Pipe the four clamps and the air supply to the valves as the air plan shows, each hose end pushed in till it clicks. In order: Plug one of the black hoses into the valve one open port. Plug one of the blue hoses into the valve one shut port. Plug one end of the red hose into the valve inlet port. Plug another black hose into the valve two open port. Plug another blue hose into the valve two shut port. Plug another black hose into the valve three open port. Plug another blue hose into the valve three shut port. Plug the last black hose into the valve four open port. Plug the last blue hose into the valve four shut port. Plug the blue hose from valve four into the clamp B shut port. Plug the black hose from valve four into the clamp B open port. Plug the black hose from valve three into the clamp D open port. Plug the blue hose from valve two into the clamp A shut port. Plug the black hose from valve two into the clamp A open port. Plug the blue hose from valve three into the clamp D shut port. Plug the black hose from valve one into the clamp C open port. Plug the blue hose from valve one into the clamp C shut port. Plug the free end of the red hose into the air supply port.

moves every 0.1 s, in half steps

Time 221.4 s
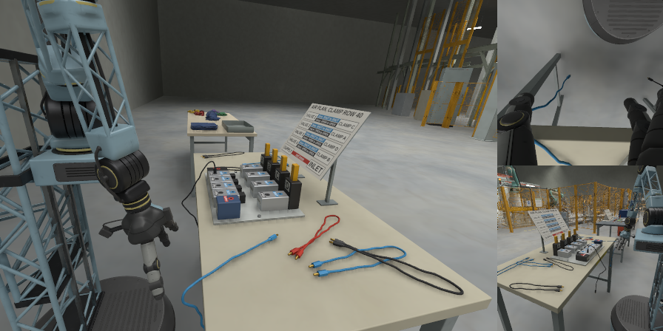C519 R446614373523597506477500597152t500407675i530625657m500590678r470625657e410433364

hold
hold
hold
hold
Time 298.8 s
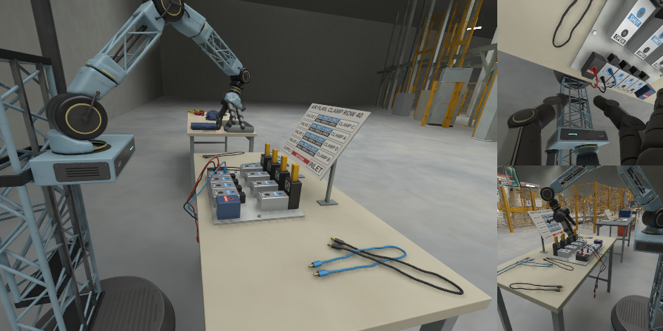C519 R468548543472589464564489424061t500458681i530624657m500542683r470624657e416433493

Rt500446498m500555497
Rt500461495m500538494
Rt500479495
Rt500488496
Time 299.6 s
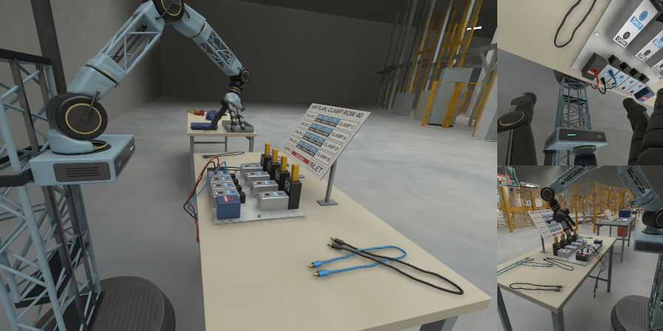C519 R467548544473589464568491427152t500411677i530624657m500587679r470624657e417433493

R487514522514468510500t500509499m500491499
R483522534522454513500t500510499m500490499
R475528545528442515500t500509499m500490499
R473532551530432517500t500508500m500490500
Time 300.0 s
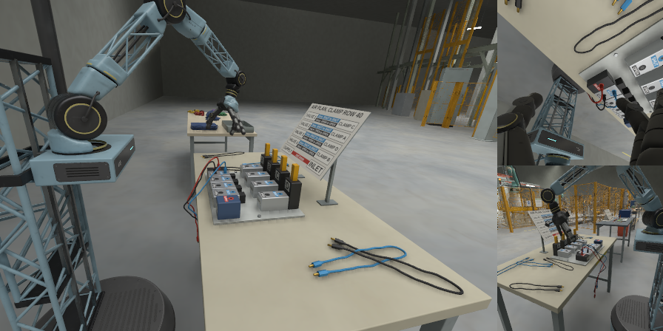C519 R464553551475592469587507451130t500422676i530624657m500575678r470624657e418434493

R471534553532426517500t500506500m500490500
R471534555532426515500t500506500m500489500
R469534553530426513500t500507500m500489500
R469534555530426511500t500508499m500489500e522510495
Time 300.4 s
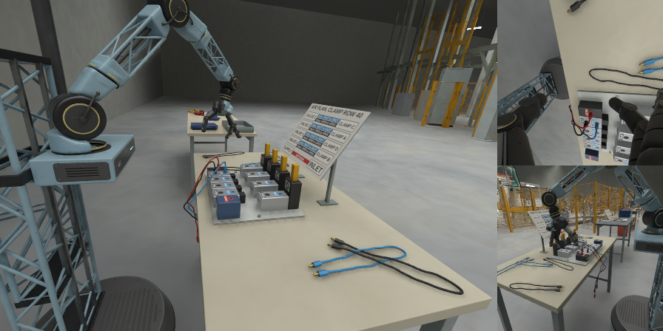C519 R456561564480595478596524516107t500430676i530624657m500560678r470624657e421436493

R471536555530424509500t500508499m500489500
R471534553530424507500t500508500m500489500
R469534553528424507500t500508500m500488496
R469534555526422505500t500509500m500488491
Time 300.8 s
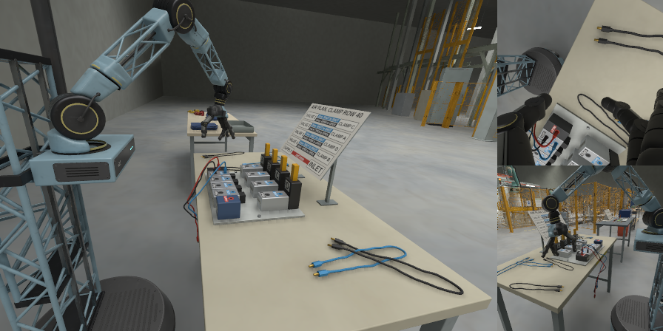C519 R451568575483598486573521564087t500438676i530624657m500548677r470624657e426439493

R471536555526422501500t500510500m500489486
R471536553526422499500t500510500m500490487
R471534553524422499500t500509498m500491492
R471534553524422497500t500510493m500490496
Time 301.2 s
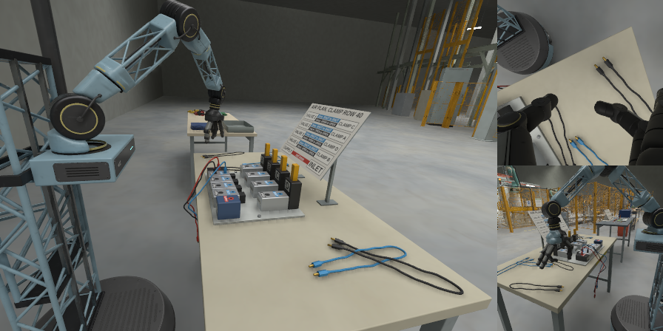C519 R445576587488599495523507597061t500449675i530624657m500533661r470624657e431444496

R471536555522422495500t500511488m500491499
R469534553522422493500t500511484
R473532549520430492500t500510489m500495500
R479526539516440492500t500509494m500495500e518526510
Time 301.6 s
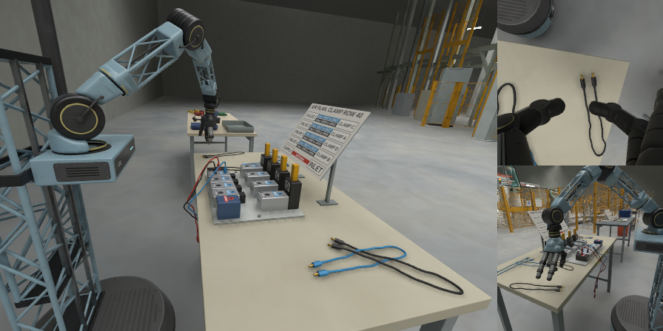C519 R438584600493600505461492592035t500465659i530624657m500523660r470624657e435451499

R483518528512456494500t500507498m500495500
R490512518508472496500t500506500
R494506510504486498500t500505501
Rt500506501
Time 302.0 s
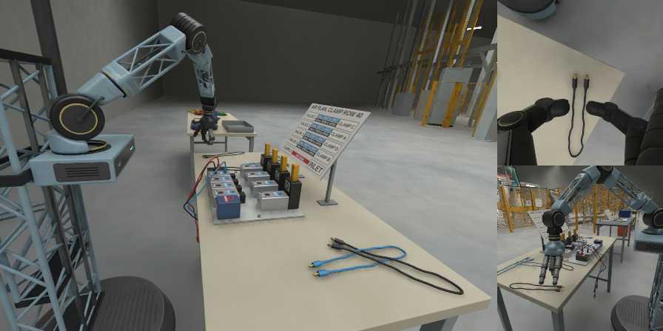C519 R436586604494599509444490582024t500472658i530624657m500519660r470624657e437454501

Rt500505500
Rt500505500
Rt500502498i500499501m500496498r500499501
Rt500500499i500500499m500501500r500501500
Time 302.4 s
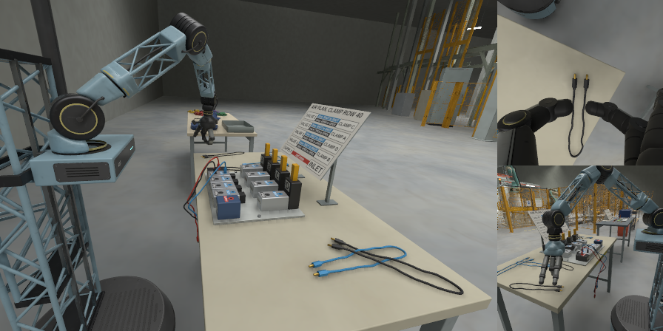C519 R436586604494599509444489582018t500477657i530624657m500518659r470624657e437454501

R500506498t500501500m500501500
R498520496502500502500i500501499
R498542494504502504500
R498564490506502504500t500501500
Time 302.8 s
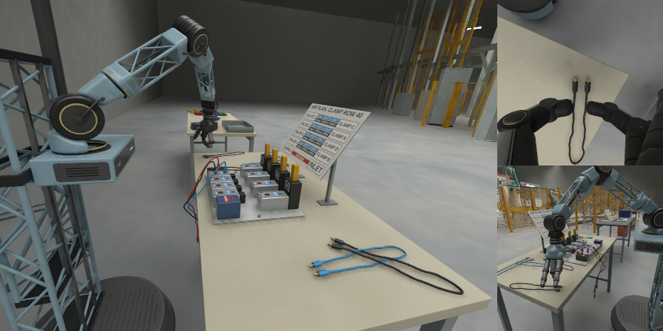C519 R436593603492599511445487583018t500478658i530625656m500519660r470624658e439456501

R496568490508502504500
R496554490508500504500
R498532492
R500514496
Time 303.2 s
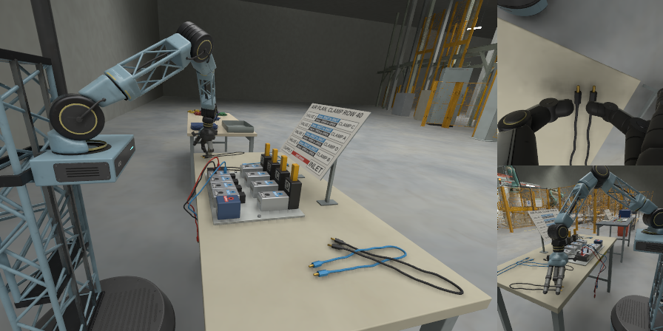C519 R435603601490598515446482582018t500478658i530625657m500519660r470623658e442461502

hold
hold
hold
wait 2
R502502500
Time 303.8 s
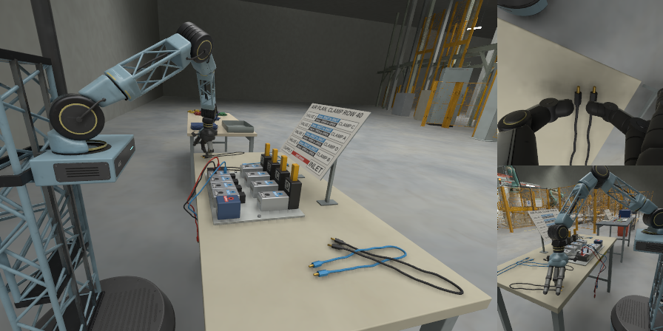C519 R435603601491598515446482582018t500478658i530625657m500519660r470623658e442461502

R502506498
R504510498
R504510498
R504508498
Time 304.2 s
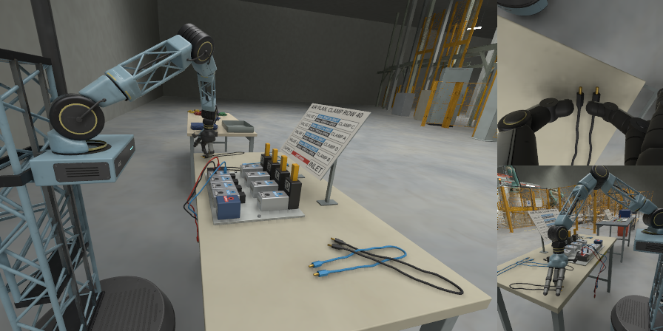C519 R436605601490598515446483582018t500478658i530625657m500519660r470623658e443462503

R504508498
R504508498500502500500
R502508498
R500508500
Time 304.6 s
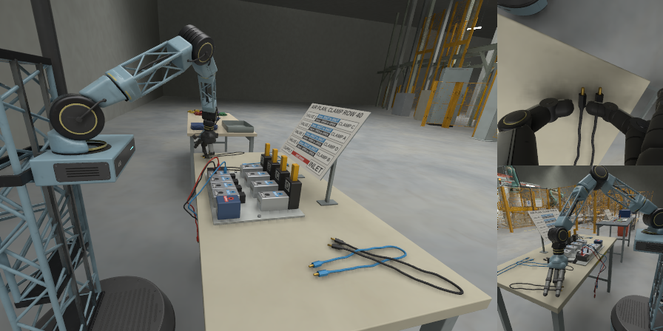C519 R437607601491598515447483583018t500478658i530625657m500519660r470623658e443463503

R500510500
R500510500
R500510498
R500510498
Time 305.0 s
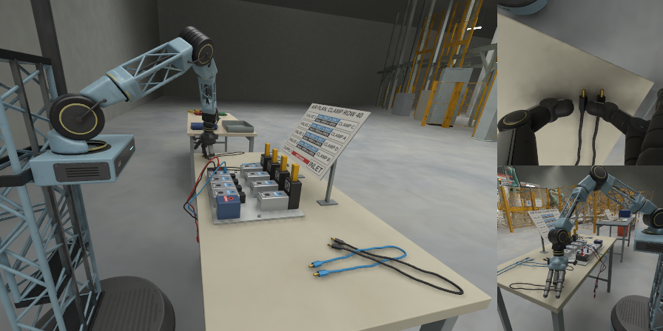C519 R437609601491598515446483583018t500478658i530625657m500519660r470623658e444464504

R500510498
R502506498
R500500500
hold
Rt500499501
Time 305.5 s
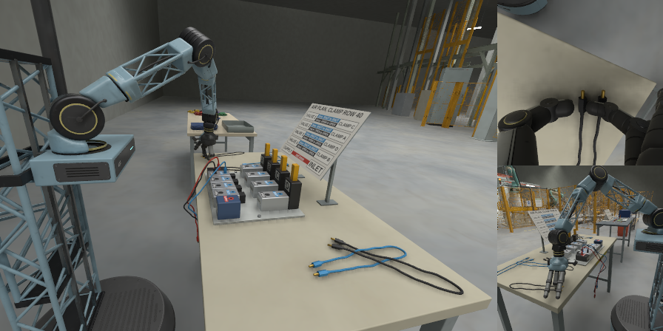C519 R437610600491598515446483583017t500479657i530625657m500519660r470623658e444465504

R500502500
hold
Rt500499501
R502502498
R506504490
R512504484t500499502
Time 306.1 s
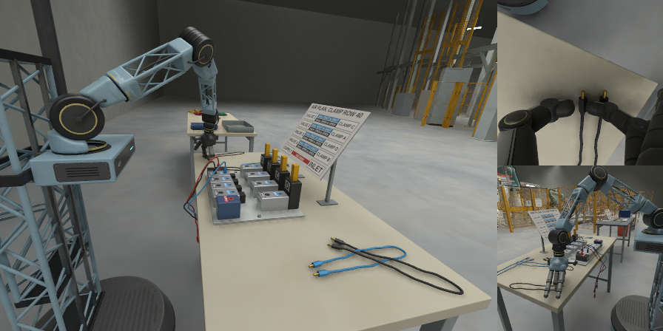C519 R437610599491599515446483583017t500480657i530625657m500519660r470623658e444465504

R516502480t500498502
R514502482
R506502492496500498500t500497502
R498502502494500496500
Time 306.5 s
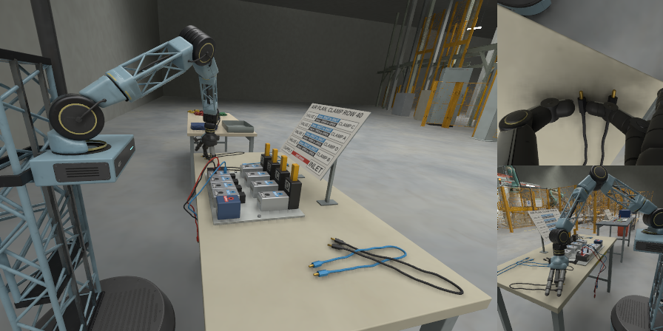C519 R439610597492599513446485583017t500479658i530625657m500519660r470623658e444464502

R496502506496500496500t500497502
R498502502498500498500
Rt500498502
R500502500
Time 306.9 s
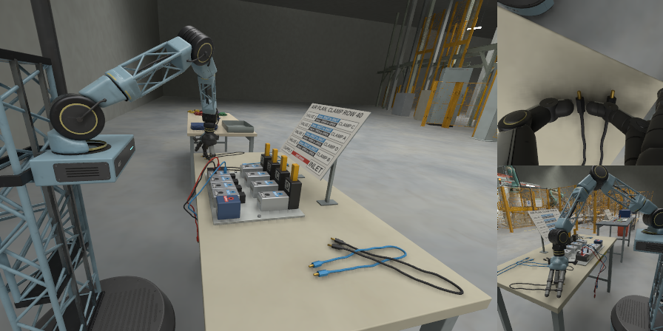C519 R439610597493599511446487583018t500478658i530625657m500519660r470623658e442464504

R500502500500498500500
R500506500498490500500
R500510500496484498500
R500500500500502500500
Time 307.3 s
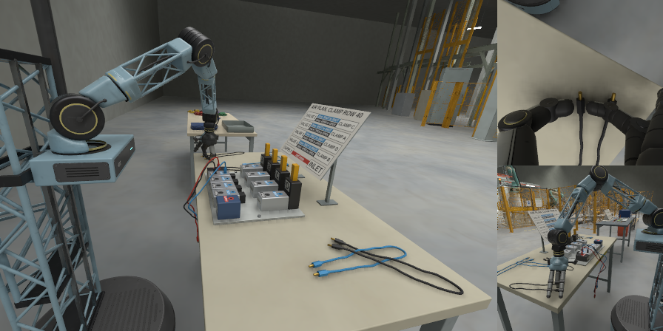C519 R439610597494599509440489580018t500478658i530625657m500519660r470623658e443465505

Rt500498502
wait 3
Rt500500501
Rt500502500m500499500
Rt500505499m500495500
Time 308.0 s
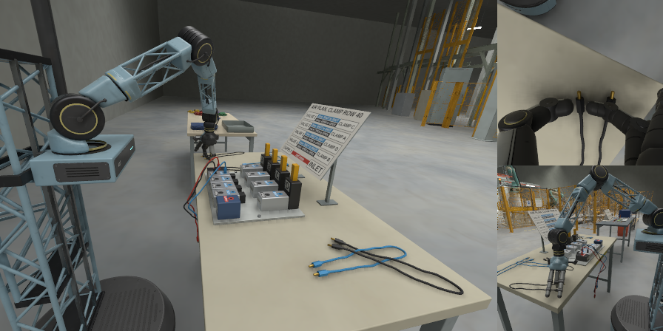C519 R439610597493599510444488582019t500478659i530625657m500519660r470623658e442464505

Rt500505499
Rt500505499m500495500
Rt500504500m500495500
Rt500500499m500499500
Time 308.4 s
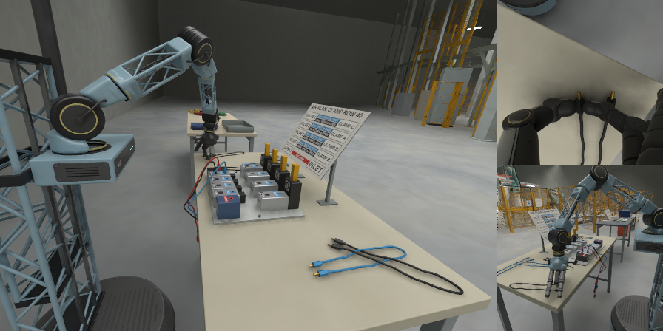C519 R439610597493599510444488582008t500483658i530625657m500514660r470623658e442464505

Rt500501498i500498502m500496497r500500499
Ri500496504r500499501
Rt500503499i500495504m500495498r500499501
Ri500498502
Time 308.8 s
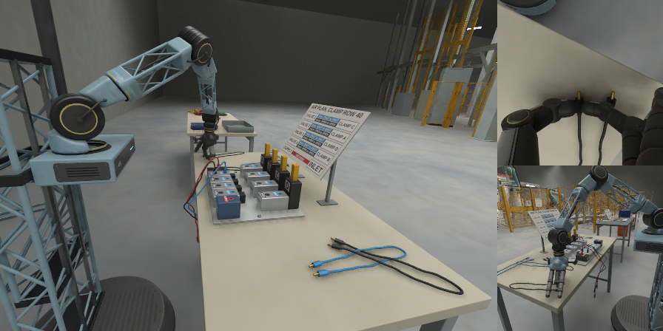C519 R439610597493599510444488582007t500483657i530621660m500513659r470621660e442464505

Rt500503499i500498501m500494498r500499500
Rt500504499i500497502r500499501
R500496500t500504498m500493496r500498501
R502488500t500505498i500496503m500492496r500496503
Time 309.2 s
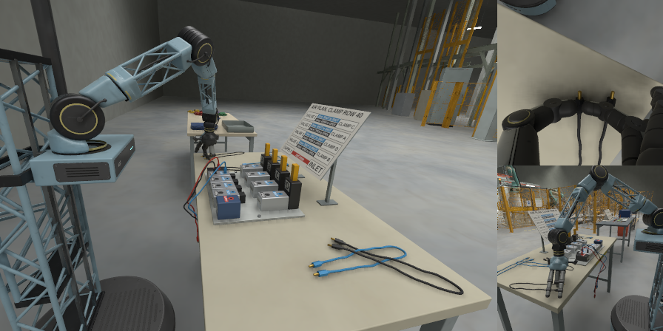C519 R439610597493599510444488582006t500484657i530618662m500512660r470620661e442464504

R506474500i500496503m500491496
R512458500502502496500t500506497m500490495r500495503
R524438499502504492500
R532422501500506488500t500507497i500498502m500488494r500497502
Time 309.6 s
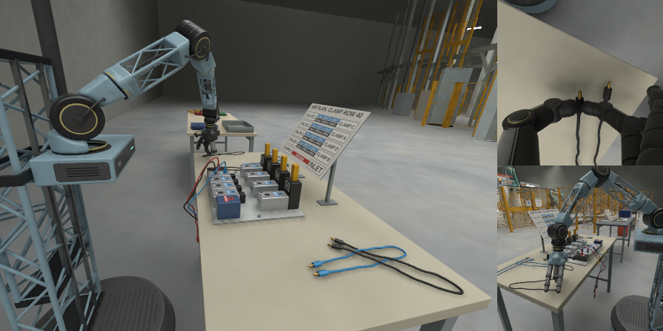C519 R442601597496599511445489583005t500484657i530614665m500512660r470613665e440458501

R546406501500508484500
R556394501502508482500t500508496i500497502m500486492r500498502
R566386498502510480500t500509495i500499500m500485491
R570384500500510482500i500499500r500498502
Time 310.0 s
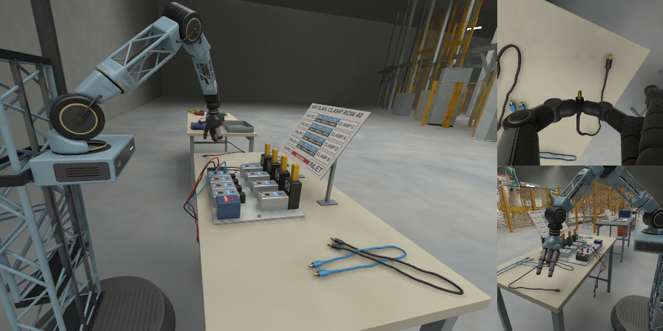C519 R454579597510599512449494586005t500484658i530611667m500512660r470612667e432445495

R568384502500510482500t500510495i500498501m500484490r500498501
R570384500502510482500
R570382500502510482500t500511494i500497502m500482489r500498501e477466473
R570384502502510484500e481472476
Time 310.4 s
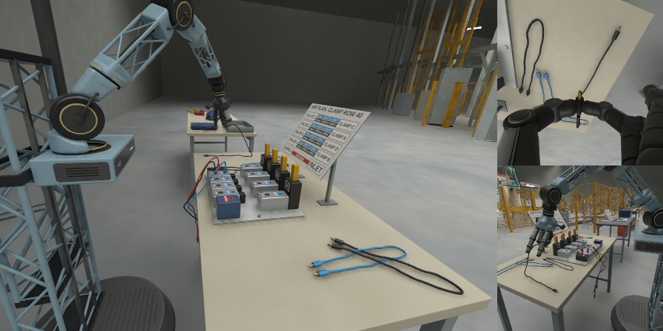C519 R469553598523597512455499589005t500484658i530610668m500512661r470609668e426436489

R570386502504510486500m500481488r500498501e482476480
R570386502504508486500t500512493i500498501m500480487r500498501e482480482
R574390500504508486500e490486486
R582396500504508486500i500498502m500479486r500498501e496494490
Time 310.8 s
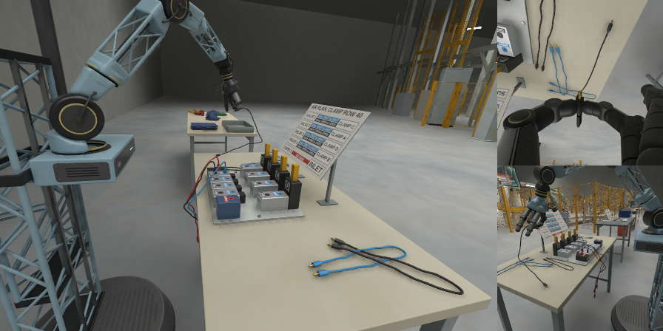C519 R483532598531594513460501592005t500484658i530608669m500512661r470607669e423432485

R590406500506508486500e504502496
R598414502506508486500t500513492i500497502m500477485r500498502e512508502
R606422501508508488500t500514492i500498501m500477484r500498502e522516507
R612430503508508488500e528524509
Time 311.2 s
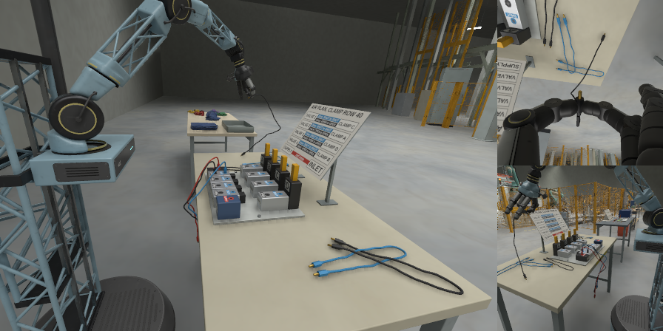C519 R506510598541590515467500594005t500484658i530605672m500512661r470606671e426434485

R614432501508508488500t500515491i500498501m500476483r500498501
R612436501508506486500
R594450498508506488500i500497501m500474482r500498501
R570466496508506490500
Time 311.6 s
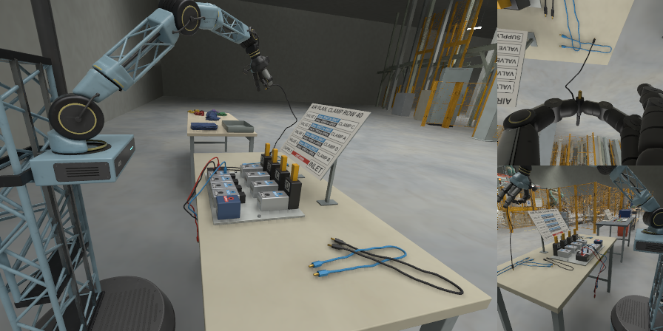C519 R529496598549586517472497596005t500484658i530603673m500512661r470603672e433441489

R530490491504504492500t500516490i500498501m500473480r500497501
R494514488502504494500
R454540483500504498500t500517489i500498501m500472479r500498501
R423560478496502502500
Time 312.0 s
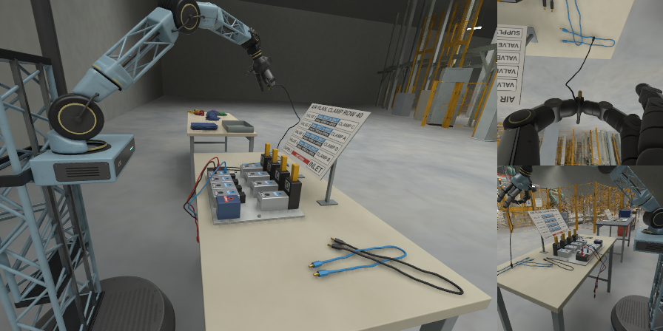C519 R529499596552584516475497597005t500484658i530601673m500512661r470600673e431439487

R403574474496502506500t500518489i500498501m500471478r500498501
R393578475496502508500t500518488i500498501m500470477
R393580473494502508500
R393582475494500508500t500519487i500498501m500469475r500498501
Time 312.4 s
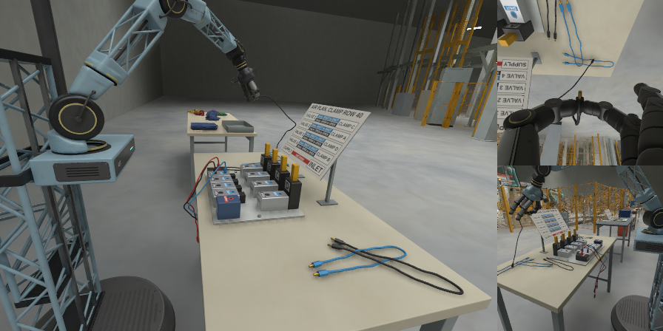C519 R508516590549586513476499597004t500485658i530598674m500512661r470598674e421429482

R395584476496500510500
R395582475496500510500i500498501m500468474r500497501e476484491
R397584474496500510500
R401586476496500510500
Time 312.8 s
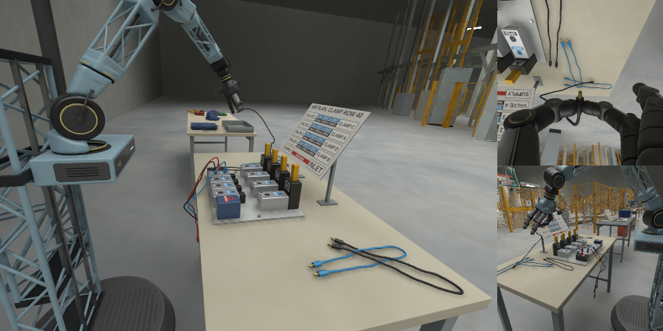C519 R488532586544589511476499597004t500485658i530597675m500512661r470596675e414425480

R403590476496502510500i500498501r500499501
R405592478496500510500
R407594478498500512500
R407596476498500512500
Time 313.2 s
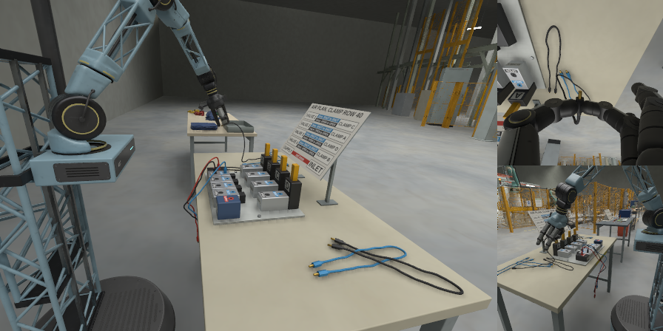C519 R467552581538592509476500597004t500485658i530595676m500512661r470595676e411425483

R407596476496500510500
R407596478496500510500
R407594478498500512500
R409590476498500512500
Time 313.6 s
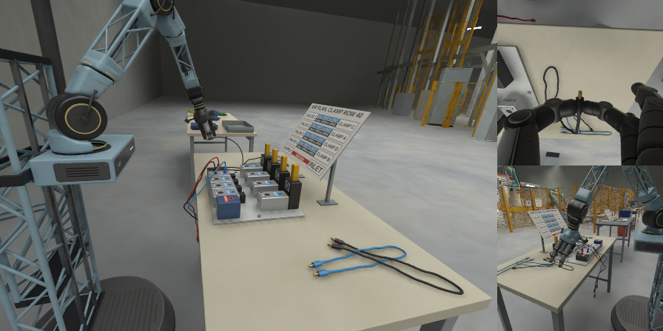C519 R444575576531595508477500597004t500485658i530595676m500512661r470595676e408427490

R411582476498498510500e495520536
R411576478498498508500e491520538
R411568478498500508500
R413560478498500506500
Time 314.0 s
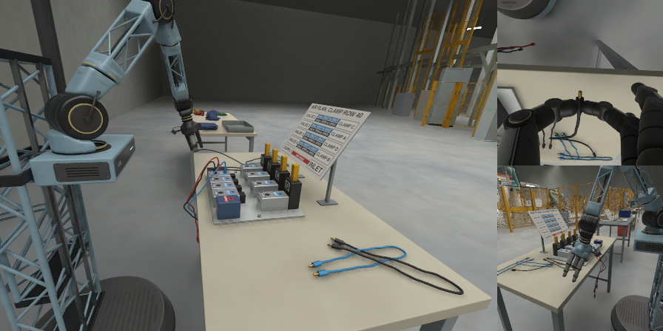C519 R425592571525597506476500597004t500485658i530595676m500512661r470595676e406432499

R419552480
R423548480500500502500
R434546484
R444544487
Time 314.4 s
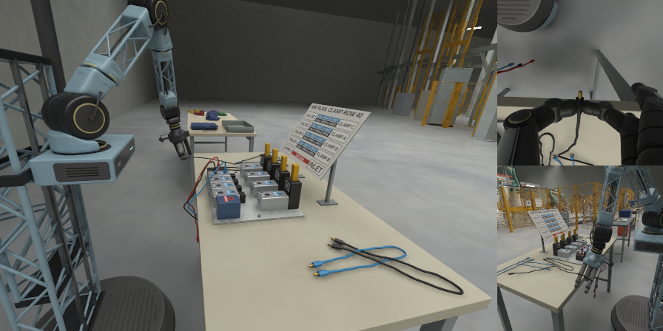C519 R408603567523597506476499597004t500485658i530595676m500512661r470595676e397435508

R458542489
R468538491
R478532495
R484526494
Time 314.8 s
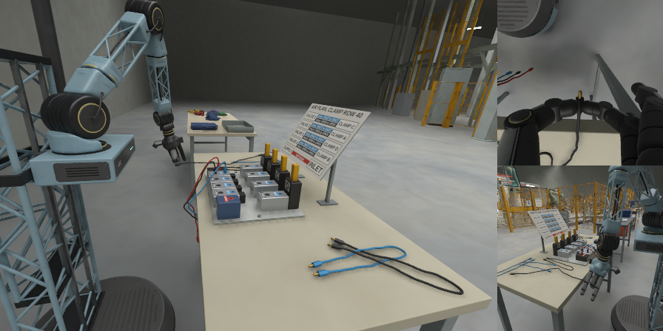C519 R401612565523597506476499597004t500485658i530595676m500512661r470595676e390439515

R490518496
R494510498
hold
hold
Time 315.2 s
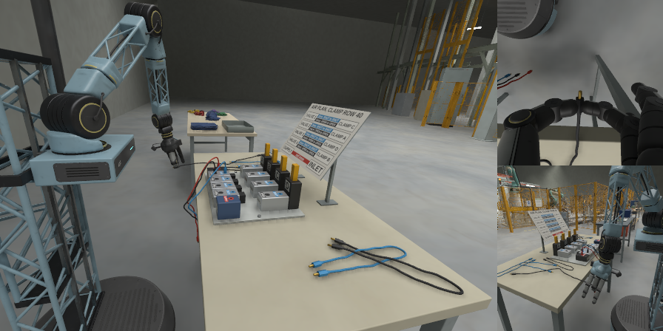C519 R400615565523597506476499597004t500485658i530595676m500512661r470595676e388440517

hold
Rt500514492i500501500m500474483r500501499
Rt500500509i500508496m500487499r500508496
Rt500471522i500517491m500525520r500517491
Rt500436519i500521487m500561520r500522487
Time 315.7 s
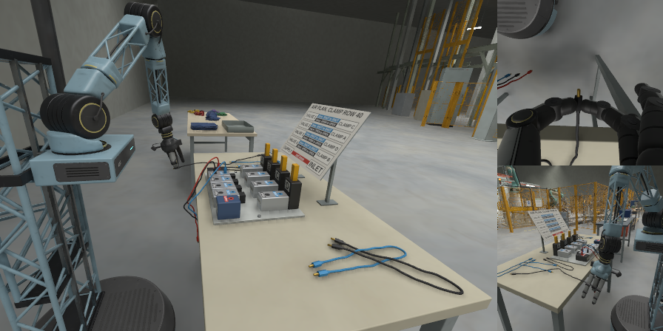C519 R399615565523597506476499597011t500479668i530603672m500512668r470603672e388440517

Rt500433509i500520486m500571512r500519487
Rt500450498m500548499r500513490
Rt500475495i500508493m500526495r500508493
Rt500489496m500513496
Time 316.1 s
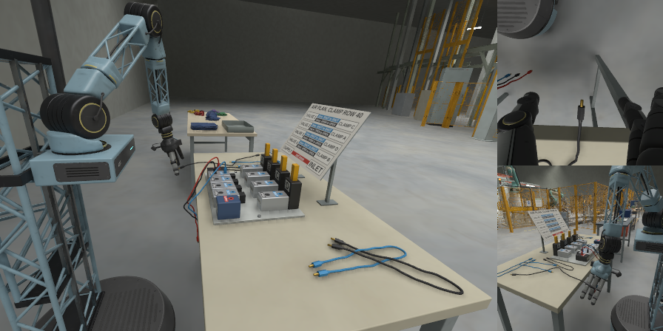C519 R399615565523597506476499597148t500412678i530623658m500583680r470623659e388440517

Rt500494498
Rt500496498i500503497
hold
Rt500501500
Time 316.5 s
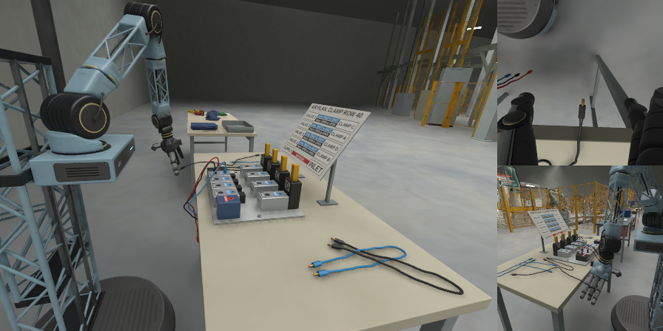C519 R399615565523597506476499597152t500407676i530622659m500590678r470624657e388440517

hold
hold
hold
hold
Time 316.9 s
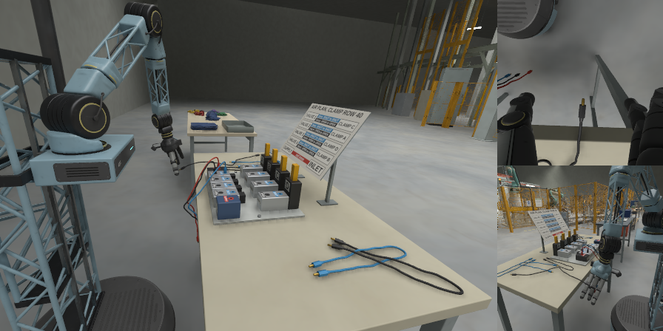C519 R399615565523597506476499597152t500407676i530622659m500590678r470625657e388440517

hold
hold
R502500500496500506500i500502498m500499500
R504500500496498512500t500504500m500496500
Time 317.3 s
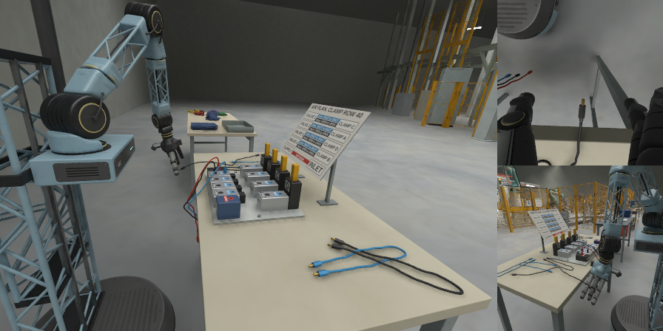C519 R399615565522597505476500597152t500407676i530622659m500590678r470625657e391441517

R510498500498494518500t500507500m500492500
R508496500505490522500t500510500m500491500
R512496502508488520500t500510500m500490500
R512498500512488516500t500509500m500490500
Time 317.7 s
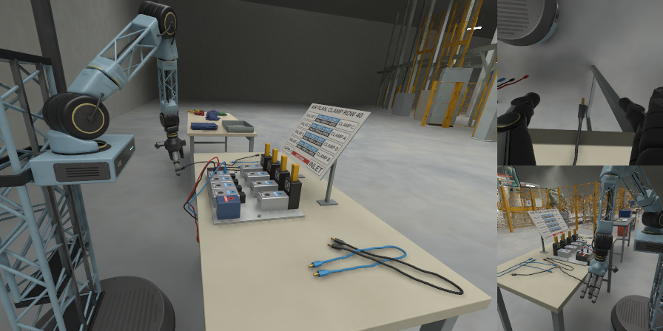C519 R401614565508599508470495595137t500418677i530621660m500579678r470625657e406441511

R510496500512488512500t500507499m500490499
R508496500510488510500t500506499m500490499
R510498500506490508500t500506499m500490500
R510500500502492506500t500507499m500489500
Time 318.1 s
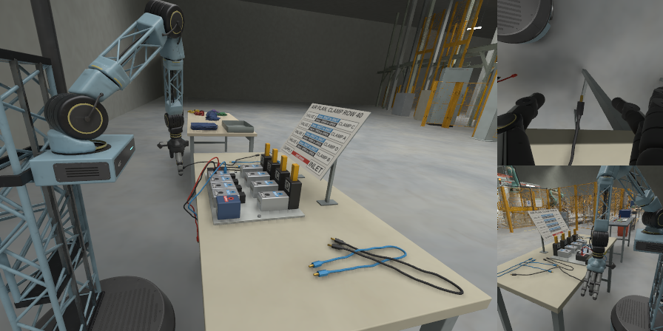C519 R403614565500599515462486592116t500426676i530621660m500566678r470625657e414441506

R510498502498490508500t500508500m500489501
R510496502494488510500t500509500m500489500
R512498502496488516500t500509500m500489500
R510498504499486522500t500509500m500488500e607548449
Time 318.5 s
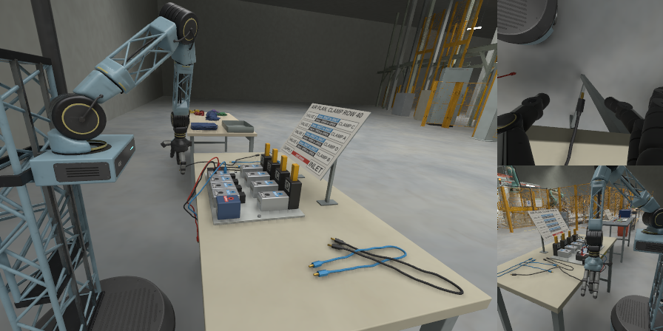C519 R405613566492599513456485589093t500436676i530621660m500552678r470625657e431447499

R512498502503486526500t500509500m500488500e607554441
R512498500507486528500t500509500m500488500e608560433
R510498500513488528500t500509500m500489500e608568425
R510500500519492526500t500509500m500489500e604572420
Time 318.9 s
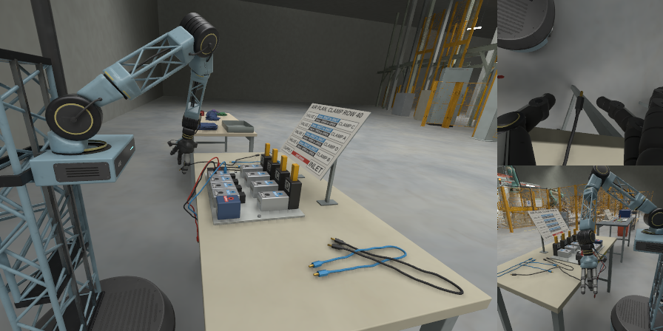C519 R406613566473595515451473583069t500445676i530621660m500538678r470625657e452459486

R510500500522498519500t500510500m500489500e578556428
R508502500522502511500t500511500m500489500
R502504500514502506500t500512500m500495500
R500504502506502504500t500512500m500496500
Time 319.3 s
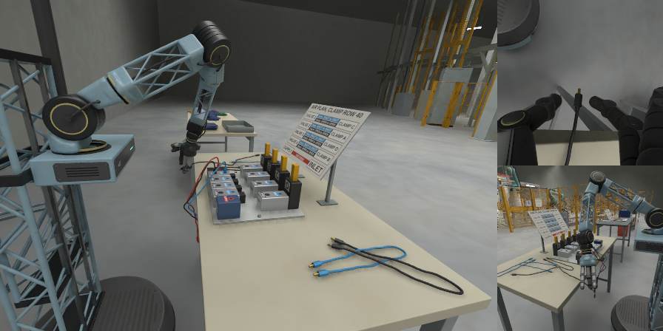C519 R408613566464590527453458578048t500456676i530621660m500526678r470625657e464466475

R504504504t500512500
Rt500512500
R502502502t500502499m500495499
R502502504t500510497i500501499m500482494r500496504
